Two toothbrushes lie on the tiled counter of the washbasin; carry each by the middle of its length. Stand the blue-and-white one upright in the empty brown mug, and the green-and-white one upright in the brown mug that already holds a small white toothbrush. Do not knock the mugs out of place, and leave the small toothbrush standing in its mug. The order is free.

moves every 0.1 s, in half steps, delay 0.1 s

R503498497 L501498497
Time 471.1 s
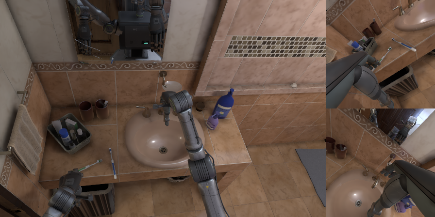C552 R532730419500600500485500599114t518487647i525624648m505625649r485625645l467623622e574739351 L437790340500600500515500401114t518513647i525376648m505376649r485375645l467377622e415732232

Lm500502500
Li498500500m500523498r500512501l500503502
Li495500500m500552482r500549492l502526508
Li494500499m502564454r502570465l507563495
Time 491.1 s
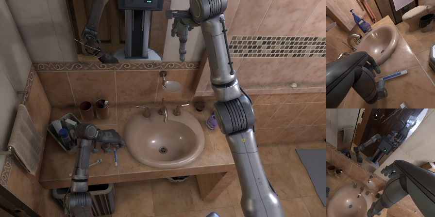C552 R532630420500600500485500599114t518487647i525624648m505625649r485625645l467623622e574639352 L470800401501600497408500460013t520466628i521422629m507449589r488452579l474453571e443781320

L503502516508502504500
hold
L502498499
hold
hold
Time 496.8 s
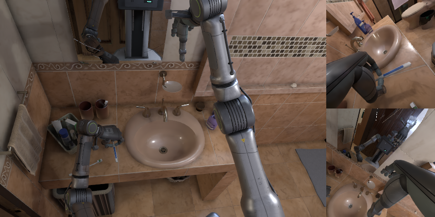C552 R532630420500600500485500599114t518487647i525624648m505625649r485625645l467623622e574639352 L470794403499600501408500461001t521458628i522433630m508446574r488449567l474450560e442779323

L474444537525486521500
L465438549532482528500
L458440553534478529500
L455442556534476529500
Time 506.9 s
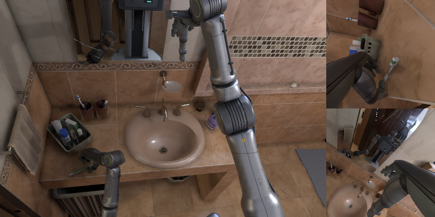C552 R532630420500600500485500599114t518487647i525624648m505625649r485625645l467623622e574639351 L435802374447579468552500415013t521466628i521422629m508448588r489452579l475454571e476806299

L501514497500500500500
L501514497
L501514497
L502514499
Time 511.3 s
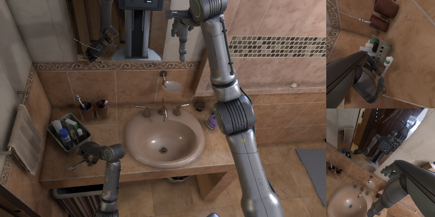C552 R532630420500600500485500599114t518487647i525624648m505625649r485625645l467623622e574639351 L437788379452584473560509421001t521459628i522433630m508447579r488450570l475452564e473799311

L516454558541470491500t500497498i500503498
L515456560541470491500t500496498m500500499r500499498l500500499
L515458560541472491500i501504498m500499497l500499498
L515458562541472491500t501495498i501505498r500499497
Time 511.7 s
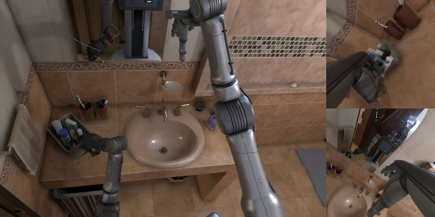C552 R532630420500600500485500599114t518487647i525624648m505625649r485625645l467623622e574639351 L439781389460591485573522436001t521459628i522433629m508447578r488450570l474451563e474794318

L515456562541472491500m500499497l500499498
L516454564541472491500r500499498
L516454564543472491500t500494498i501506498
L516452566543472491500
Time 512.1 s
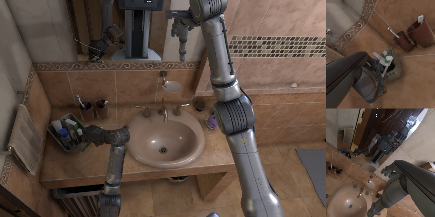C552 R532630420500600500485500599114t518487647i525624648m505625649r485625645l467623622e574639351 L442774402467594502585531457001t521459628i522434630m508446575r488449567l474450561e476788326

L517452568543472489500
L516448571541472489500
L516448571541472489500
L516446571541472489500
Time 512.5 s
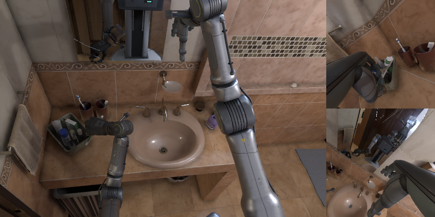C552 R532630420500600500485500599114t518487647i525624648m505625649r485625645l467623622e574639351 L444768412471594517591533475001t521459628i522434630m508446575r488449567l474450561e477781333

L516446571541472489500
L514448571541472489500
L511450570541472491500
L509454569541472491500
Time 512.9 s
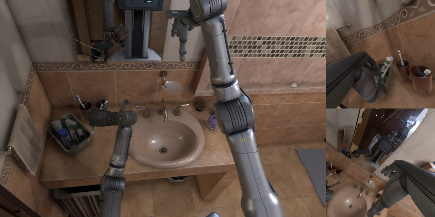C552 R532630420500600500485500599114t518487647i525624648m505625649r485625645l467623622e574639351 L446759425472590533595530497001t521459628i522434630m508446575r488449567l474450561e479772341

L508458567543472491500
L506464565543472491500
L503468564543474491500
L502474562544474493500
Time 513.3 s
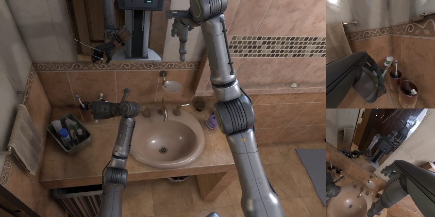C552 R532630420500600500485500599114t518487647i525624648m505625649r485625645l467623622e574639351 L447753437470582548595524519001t521459628i522434630m508446575r488449567l474450561e480764346

L501480563544476493500
L500488561546476492500
L499494559545478490500
L498506555545480490500
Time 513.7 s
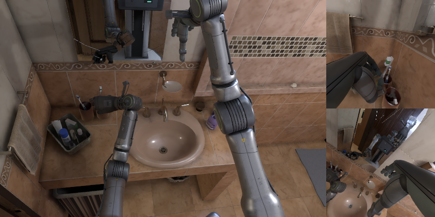C552 R532630420500600500485500599114t518487647i525624648m505625649r485625645l467623622e574639351 L447750448465570562592513537001t521459628i522434630m508446575r488449567l474450561e482757350

L498516547541482489500
L499516532529488493500
hold
hold
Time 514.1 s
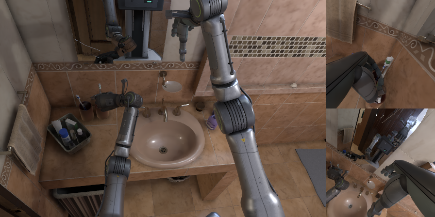C552 R532630420500600500485500599114t518487647i525624648m505625649r485625645l467623622e574639351 L446752456462558572588500547001t521459628i522434630m508446575r488449567l474450561e483754352

Lt501495498i501504498
Lt501497499i501502499m500501501r500500501
L501498497m500501503r500501502l501501502
L501508497500498500500i500503498r500501503
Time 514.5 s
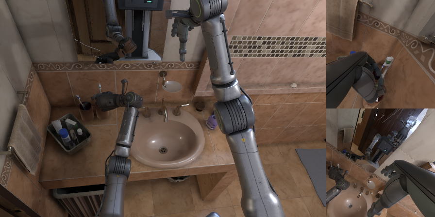C552 R532630420500600500485500599114t518487647i525624648m505625649r485625645l467623622e574639351 L446752457462557573588499547001t521459628i523434630m508447575r488449567l474450561e483755352

L501526497500494500500m500500503l501501502
L501548497497492499500
L501570497
L501582497
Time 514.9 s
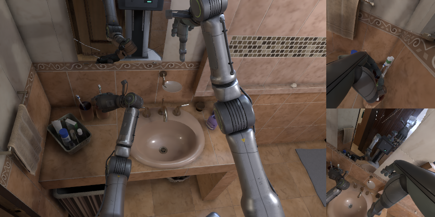C552 R532630420500600500485500599114t518487647i525624648m505625649r485625645l467623622e574639351 L446757457460558571587499549001t521459628i522434630m508447579r488450570l474451563e484755352

L501588496
L501582496
L501568496
L501554496
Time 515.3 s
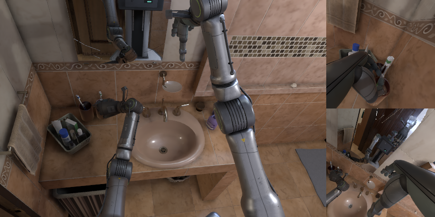C552 R532630420500600500485500599114t518487647i525624648m505625649r485625645l467623622e574639351 L446771456460558571586499550001t521459628i522434630m508447579r488450570l474451563e485760349

L501534497
L501522497t500498499i500501499
Lt500499500i500501500
Lt500501500i500499500
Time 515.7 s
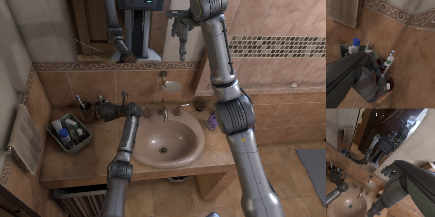C552 R532630420500600500485500599114t518487647i525624648m505625649r485625645l467623622e574639351 L446777456460558571586499550001t521459628i522433630m508447579r488450570l474451563e485761348

hold
Lt500502500i500499500
Li500499500
Lt500505500i499494500m500500501r500501501l500500501
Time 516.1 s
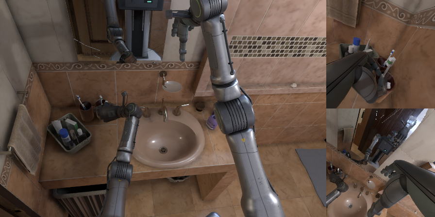C552 R532630420500600500485500599114t518487647i525624648m505625649r485625645l467623622e574639351 L446778456460558571587499550004t521461629i522432630m508447579r488450570l474451563e485761348

Lt500507500i499490500m500502504r500502504l501502503
Lt500505500m500502505r500502504l501502504
Lt500501500m500500507r500502504l501502504
Lr500501503
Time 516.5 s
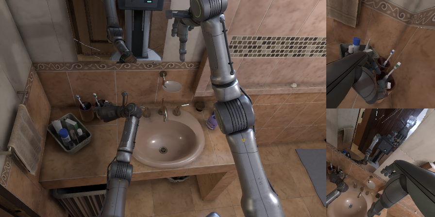C552 R532630420500600500485500599114t518487647i525624648m505625649r485625645l467623622e574639351 L446778456460558571587499550013t521467628i521423630m508449583r488452574l475454567e485761348

Lm499499504l500500502
Lr500500502l500500502
Lr500500502
Ll500500502
Lr500499502
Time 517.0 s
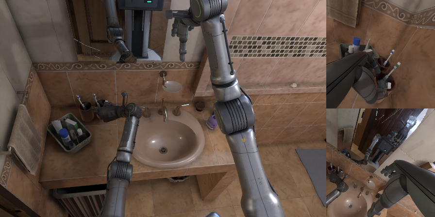C552 R532630420500600500485500599114t518487647i525624648m505625649r485625645l467623622e574639351 L446778456460558571587499550013t521466628i521422630m507448588r489452578l474454571e485761348

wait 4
L501496496
hold
hold
hold
L512482477
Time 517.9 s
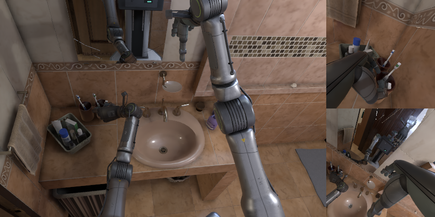C552 R532630420500600500485500599114t518487647i525624648m505625649r485625645l467623622e574639351 L446777456460558571587499550013t521466628i521422630m507448588r489452579l474454571e485761348

L524468457
L538446434
L545426423t499502499i499499499
L545406423t499505500i499495500
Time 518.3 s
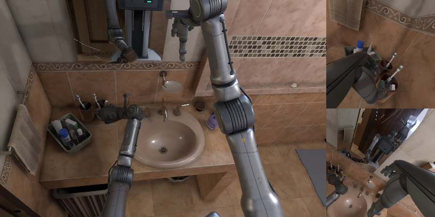C552 R532630420500600500485500599114t518487647i525624648m505625649r485625645l467623622e574639351 L450771448460558571587498550014t521466628i521422630m507448588r489452579l474454571e488768344

L541392429t499509500i499492500
L536382434t499511502i499490501
L534380439t498511507i498490507
L532382442t498511512i498489512
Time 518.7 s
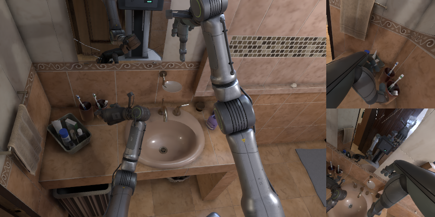C552 R532630420500600500485500599114t518487647i525624648m505625649r485625645l467623622e574639351 L457754438460558571587498550031t519478631i519411632m507448588r489452579l474454571e492770343

L530394449t498510515i499489516
L522424462t500506512i500497511
Lt502503507i500498506
Li500499502
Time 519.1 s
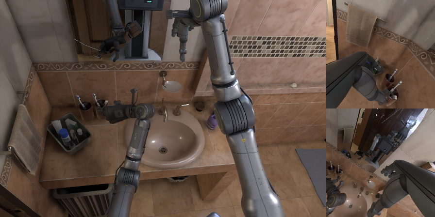C552 R532630420500600500485500599114t518487647i525624648m505625649r485625645l467623622e574639351 L460740431460558571587499550046t519488647i518401649m507448588r489452579l474454571e494766345

Lt500501501
hold
hold
Lt499501500
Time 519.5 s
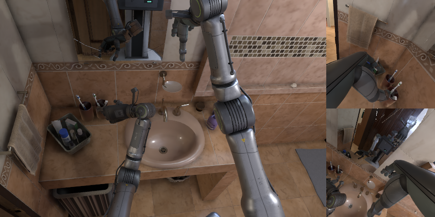C552 R532630420500600500485500599114t518487647i525624648m505625649r485625645l467623622e574639351 L460740431460558571587499550048t518489648i518399649m507448588r489452579l474454571e494766345

hold
hold
hold
hold
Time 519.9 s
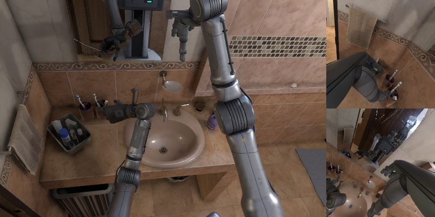C552 R532630420500600500485500599114t518487647i525624648m505625649r485625645l467623622e574639351 L460740431460558571586499550048t518489648i518399649m507448588r489452579l474454571e495766345

hold
hold
hold
hold
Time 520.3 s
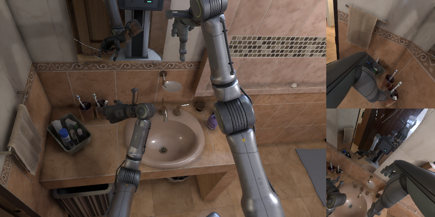C552 R532630420500600500485500599114t518487647i525624648m505625649r485625645l467623622e574639351 L460740431460558571586499550048t518489648i518399649m507448588r489452579l474454571e495766345

done
